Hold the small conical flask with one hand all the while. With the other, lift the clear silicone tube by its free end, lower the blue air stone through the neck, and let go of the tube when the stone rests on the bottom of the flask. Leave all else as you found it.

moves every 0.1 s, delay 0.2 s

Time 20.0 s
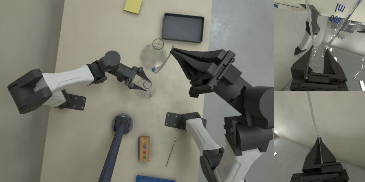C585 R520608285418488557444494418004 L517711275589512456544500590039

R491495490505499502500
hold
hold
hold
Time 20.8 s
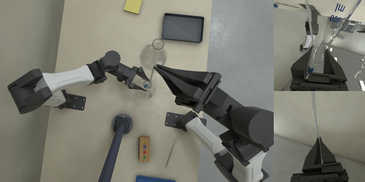C585 R514605278417480551448499415004 L517711275589512456544500590039

hold
hold
hold
R501498501
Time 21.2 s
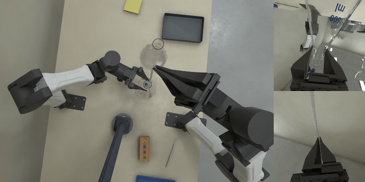C585 R513605278417480551448499415004 L517711275589512456544500590039

hold
hold
hold
hold
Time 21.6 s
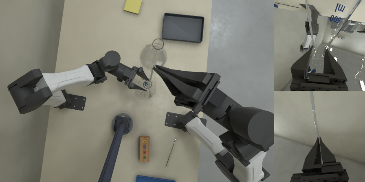C585 R513605278417480552447499415004 L517711275589512456544500590039

hold
hold
hold
hold
